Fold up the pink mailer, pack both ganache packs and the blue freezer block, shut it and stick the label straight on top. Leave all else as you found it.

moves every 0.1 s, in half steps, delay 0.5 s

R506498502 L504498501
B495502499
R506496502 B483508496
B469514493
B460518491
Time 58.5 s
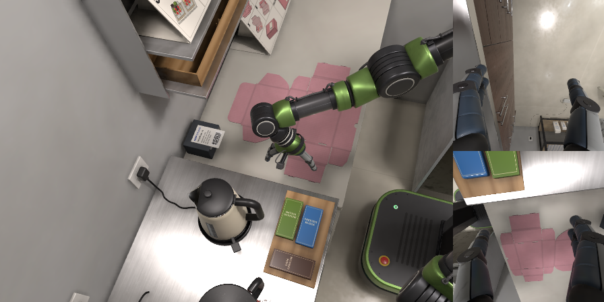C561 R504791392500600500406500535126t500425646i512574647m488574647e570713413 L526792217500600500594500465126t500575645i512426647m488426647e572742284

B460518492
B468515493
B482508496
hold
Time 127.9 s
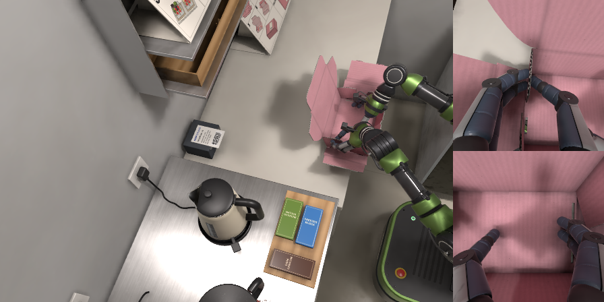C561 R569842459459590515525496597094t500443645i512554647m488556645e664800415 L548833428442579521534500594000t500508644i512495645m488494646e617798326

Lt500479489
hold
hold
R522484493i500501500
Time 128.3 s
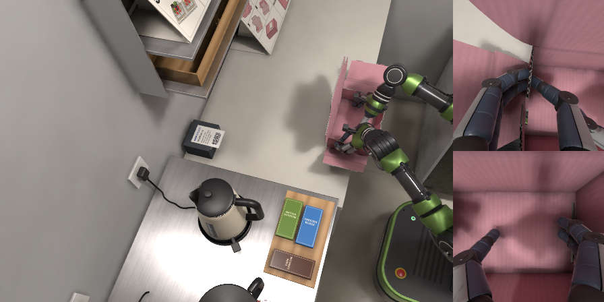C561 R569842459458590515525496597094t500443645i512554647m488556645e664800415 L550835427446582519533500594000t500508643i512494645m488494646e617798326

R543438488t500500501i500502500m500500502
R559392489503500500500t500498501i500503500m500502501
R564368500502502506500t500497500i500504499
R566374529501504509500m500502500 Lm500520489
R566388560501506512500i500502500
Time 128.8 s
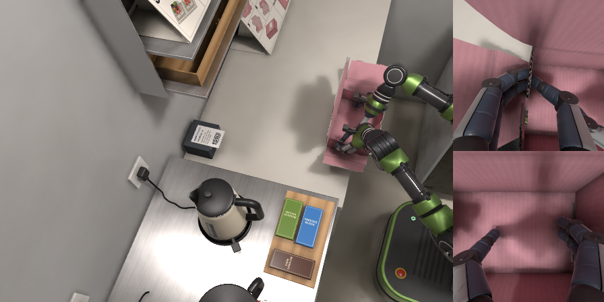C561 R570842458459590515525496597094t500444645i512554647m488556646e664800415 L550836427446582519533500594000t500508643i512494645m488494646e617798326

R565400586503514518500i500501500
R566408598502522523500
R566426608504528526500
R565448616505526524500
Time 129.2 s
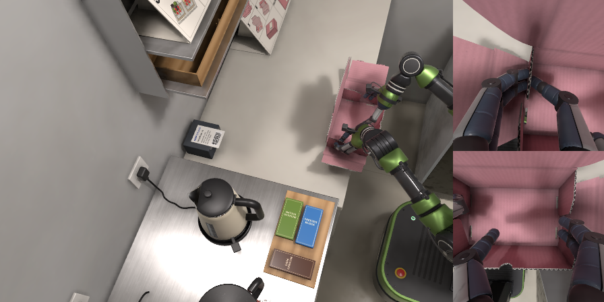C561 R580822459457589516526496596099t500441646i512557647m488557647e668800412 L550836428446582519533500594000t500508643i512494645m488494646e617798326

R560486622507520520500
R554516629509512513500
R551540631510508507500
R549548632511504505500
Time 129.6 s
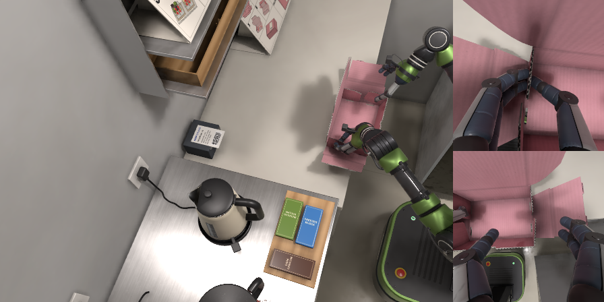C561 R591806475448583522537499593100t500441645i512558647m488557647e667800414 L550836428446582519533500594000t500508643i512494645m488494646e617798326

R544554631510500503500 Lt500480489m500521488
R534558624508496501500
R504568591502488496500
R474574553496482491500
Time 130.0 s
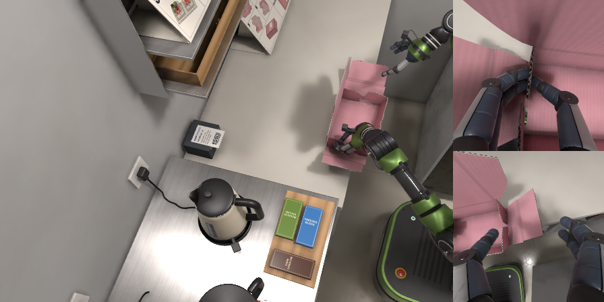C561 R601806498443576530546499589100t500441645i512558647m488557647e665799422 L550836428446582519533500594000t500508643i512494645m488494646e617798326

R456568525492480489500
R451556514491484491500
R450540509494490495500
R451530508
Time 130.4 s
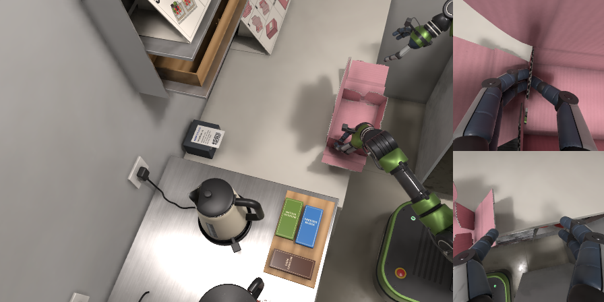C561 R607817520441574531544497590100t500441645i512558647m488557647e664797436 L550836428446582519533500594000t500508643i512494645m488494646e617798326

R463518497
R476506480
R481474454
R477442435
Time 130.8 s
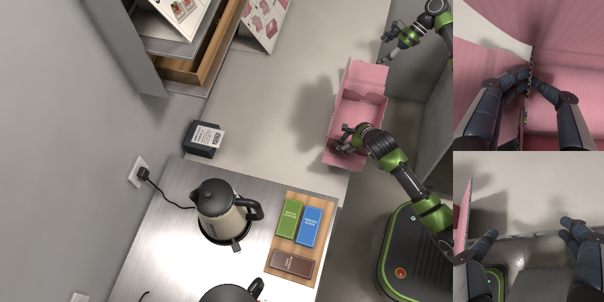C561 R599828524442579521534500594100t500441645i512558647m488557647e659793446 L550836428446582519533500594000t500508643i512494645m488494646e617798326

R473426423
R474430420
R474440420
R474456420 Lt500480490i500518492m500522487
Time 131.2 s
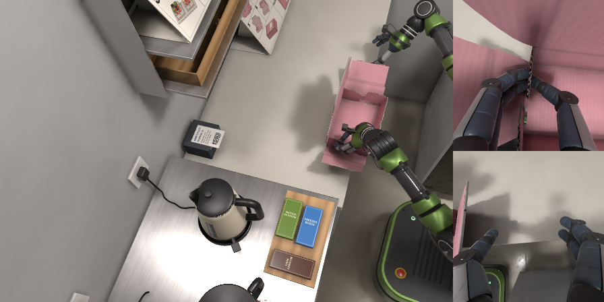C561 R594829521442579520533500594100t500441645i512558647m488557647e658793445 L550836428446582519533500594000t500508643i512494645m488494646e617798326

R473496418
R472532421
R480538438
R487522462
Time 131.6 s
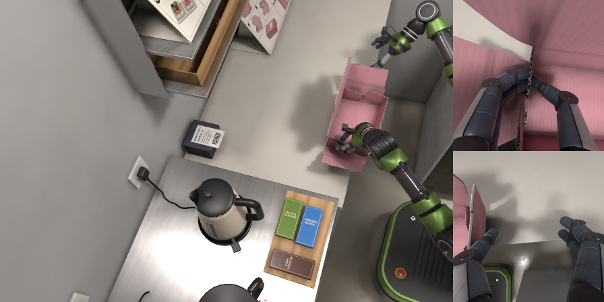C561 R589817508443579521534499594100t500441645i512558647m488557647e658796436 L550836428446582519533500594000t500508643i512494645m488494646e617798326

R491504474
R492502471t500497500
R489504468t500495499
R489510468t500492499
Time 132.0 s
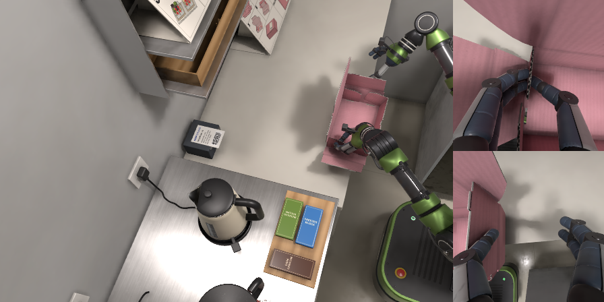C561 R584819495443579521533500594099t500442646i512558647m488557647e661799426 L550836428446582519533500594000t500508643i512494645m488494646e617798326

R490514470t500491499
R492518471t500488498
R493514480t500487498
R496508488t500487498
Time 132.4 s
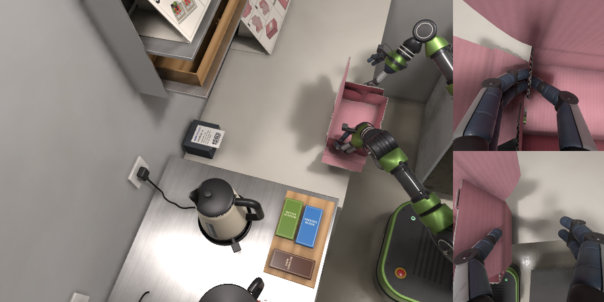C561 R583820490442579520533500594095t500446646i512558647m488557647e662799423 L550836428446582519533500594000t500508643i512494646m488494646e617798326

Rt500486498
Rt500487497
Rt500489497
hold
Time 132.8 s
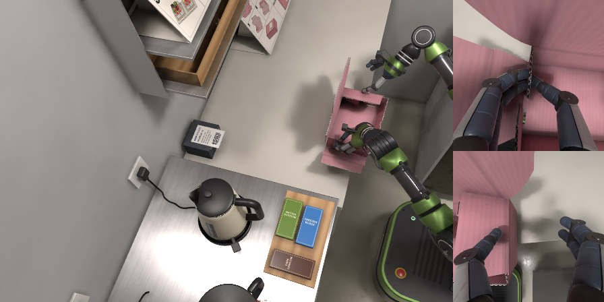C561 R582822487442579521534500594094t500447646i512558647m488557647e663799421 L550836428446582519533500594000t500508643i512494646m488494646e617798326

Rt500495499
Rt500497500
Rt500499500 Lt500481490m500522486
Rt500501500
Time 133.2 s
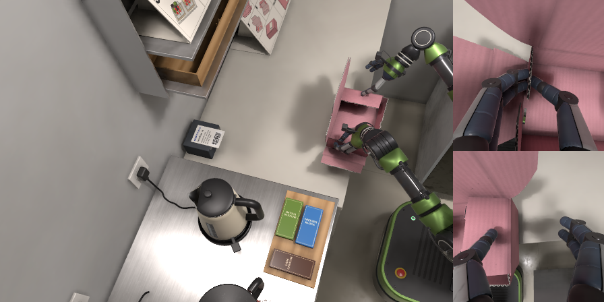C561 R581822486442579520533501594103t500438645i512558647m488557647e663799420 L550836428446582519533500594000t500508643i512494646m488494646e617798326

Rt500502500
R501504494505500506500t500508501i500493500m500494500
R504508485512500531500t500515501i500488500m500489500
R504512475519500553500t500516501i500488500m500488500
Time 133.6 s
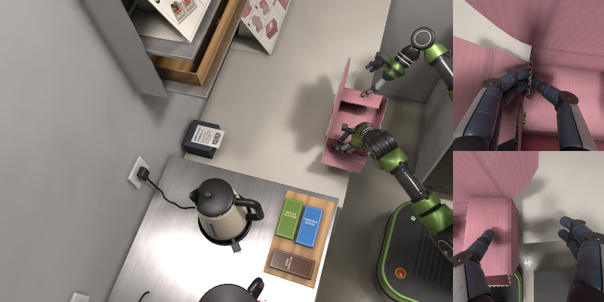C561 R581822486442579520533501594106t500435644i512558647m488557647e663799420 L550836428446582519533500594000t500508643i512494646m488494646e617798326

R505514469526500570500t500515501i500488500m500488500
R505514469528502576500t500514501i500488500m500488500
R505516469531502579500t500513500i500488500m500488500
R502516472528502576500t500512500i500488500m500488500
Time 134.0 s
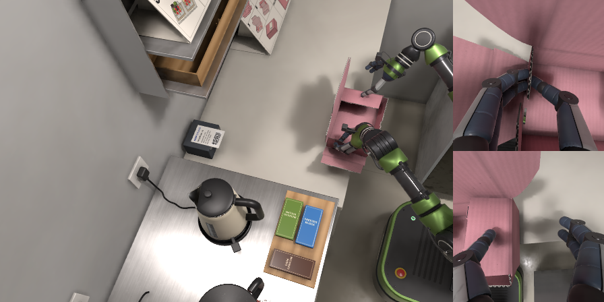C561 R581822485437575521533501594096t500440645i512553647m488553647e665800417 L550836428446582519533500594000t500508643i512494646m488494646e617798326

R494516475527502567500t500502500i500498500m500498500
R484512482521502552500t500508499i500493499m500493499
R471512487t500515496i500486497m500487497
R460510492505502506500t500522494i500481496m500481496
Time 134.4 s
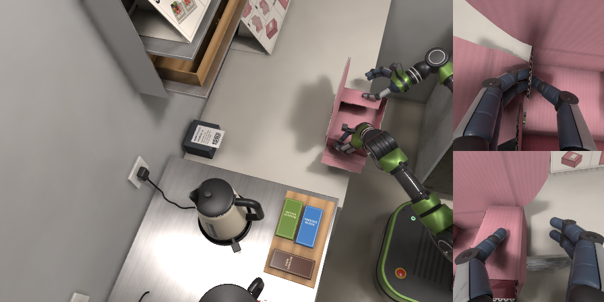C561 R581823479412536530533501595063t500459645i512539647m488539647e673799402 L550836428446582519533500594000t500508643i512494646m488494646e617798326

R455510496499502496500t500498501i500501501m500501501
R460510497497500490500t500489504
R473516497495500484500t500483505m500511502
R488520497493500478500t500488503
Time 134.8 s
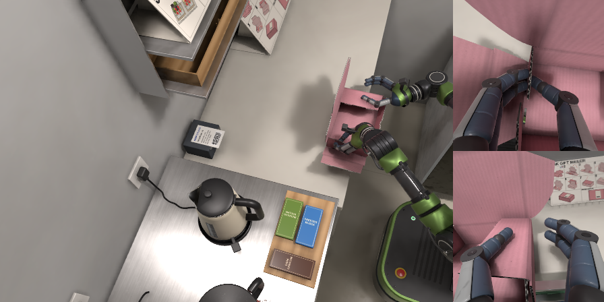C561 R579825476406503533533501594049t500467645i512532646m488532646e674799400 L550836428446582519533500594000t500508643i512494646m488494646e617798326

R496522498493500473500t500492501m500502500
R498524501490500470500
R500524507490500470500
R501522509490502473500t500500499 Lt500481491m500522486
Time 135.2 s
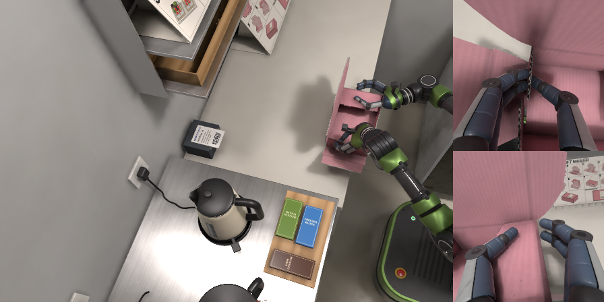C561 R572826475406505533533500594040t500471645i512528646m488528647e674799403 L550836428446582519533500594000t500508643i512494646m488494645e617798326

Rt500502500
R501506504499500491500t500503500
R500502503t500504500
Rt500505499
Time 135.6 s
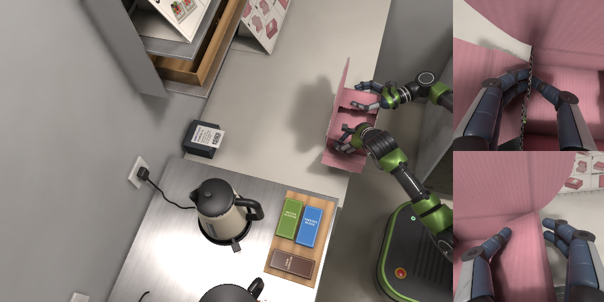C561 R571831475409525532533500594052t500462647i512530647m488532647e674799403 L550836428446582519533500594000t500508643i512494646m488494645e617798326

Rt500505499
Rt500506499
R500502503499500498500t500501499i500495500m500495500
R501506504498500494500
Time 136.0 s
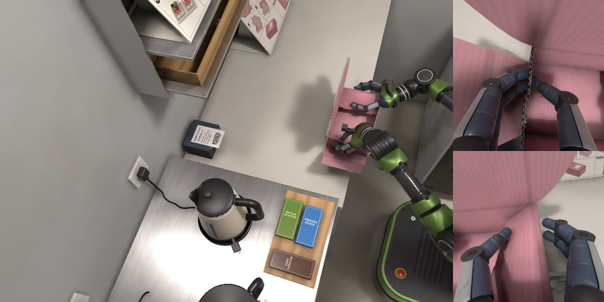C561 R571833476411533532534500594051t500463646i512530647m488532647e673800404 L550836427446582519533500594000t500508644i512494646m488494645e617798326

R500510507496500488500t500499500i500495500m500495500
R501512509495500484500i500495500m500495500
R501512512495500484500i500495500m500495500
R501512512i500495500m500495500
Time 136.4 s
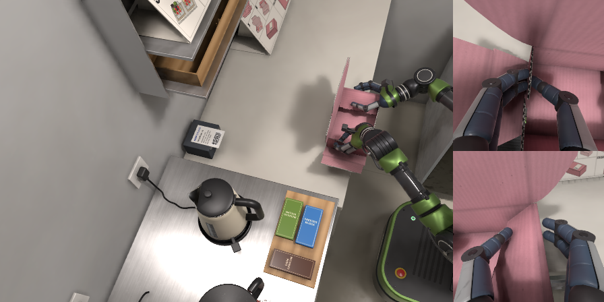C561 R571833476411533532534500594048t500465646i512530647m488531647e673800404 L550836427446582519533500594000t500508644i512494646m488494645e617798326

R501508512498498494500i500495500m500495500
R503506510i500495500m500495500
R503502510t500501500i500495500m500495500
Rt500501500i500495500m500495500
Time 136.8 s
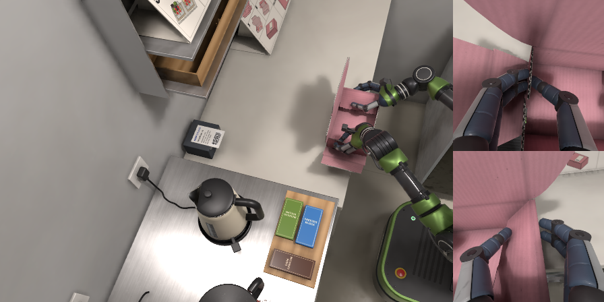C561 R572835477414541531534500594044t500463646i512524647m488525647e673800405 L550836427446582519533500594000t500508644i512494646m488494645e617798326

Rt500501500i500495500m500495500
Rt500501500i500495500m500495500
R500502503497500502500i500499500m500495500
R500502503489500505500i500499500m500499500
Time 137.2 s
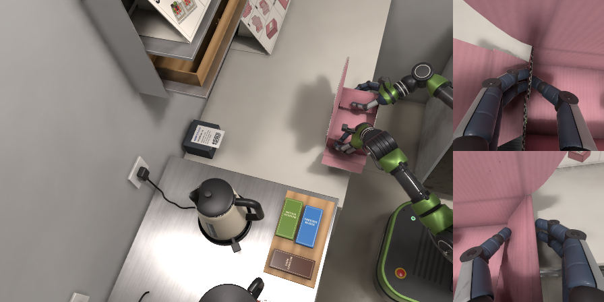C561 R572836478416544530534500594040t500463646i512519647m488520647e672800406 L550836427446582519533500594000t500508644i512494646m488495645e617798326

R500502503480500507500t500510498i500493497m500494498
R501502504475500510500t500521495i500485494m500486494
R500500503477498509500t500530491i500478490m500478490
R500502500485498506500t500524492i500479490m500478489
R499502498497498502500t500518494i500475489m500472487
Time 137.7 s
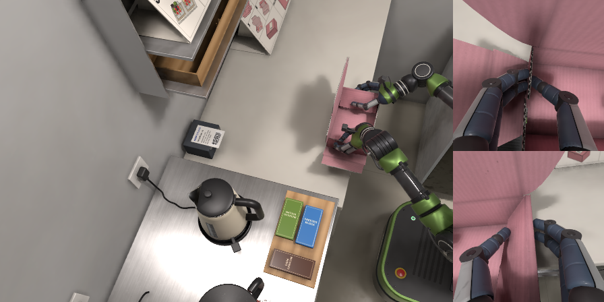C561 R572836479416544530534501594036t500461646i512515647m488515647e671800407 L550836428446582519533500594000t500508644i512494646m488495645e617798326

R498502494513498498500m500473487
R499500491519496496500t500511497i500478490m500473487
R499500491516496498500
Rt500512497i500479490m500476488 Lt500481491i500520490m500521487
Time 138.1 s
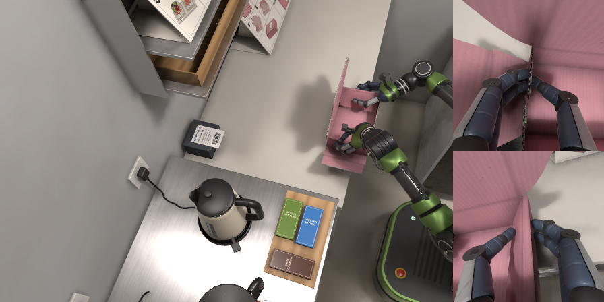C561 R572835479414544525534514593020t500475643i512511646m488513646e670800409 L550836428446582519533500594000t500508644i512494646m488495645e617798326

Rt500512496i500479489
Rm500477487
Ri500479488
R497502492501498494500
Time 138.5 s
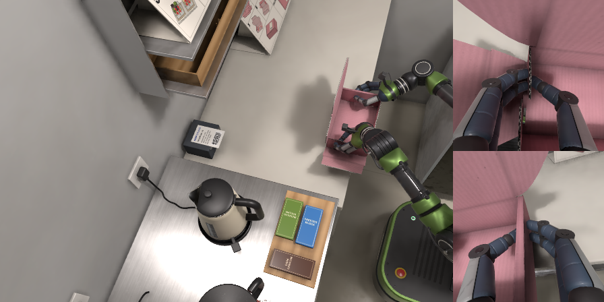C561 R573836480415545527535510593004t500483641i512504645m488506645e670800408 L550836428446582519533500594000t500508644i512494646m488495645e617798326

R496506491502498476500
R494512492502498462500
R494526492494498455500 Lm500520488
R495540494491498460500
R497550492490498473500t500516493i500482490m500483490
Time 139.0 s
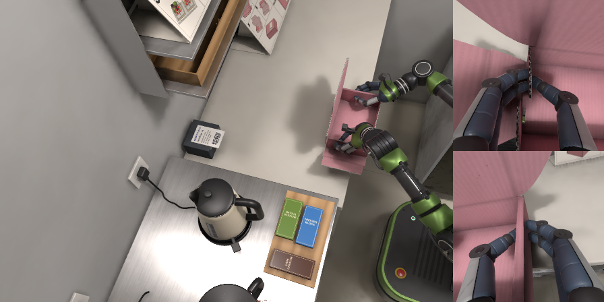C561 R573836480415545528534507594004t500483642i512503646m488504646e671800408 L550836428446582519533500594000t500509644i512494646m488496644e617798326

R499552491495498486500
R500550490499498498500
R500544490
R502542489500500503500
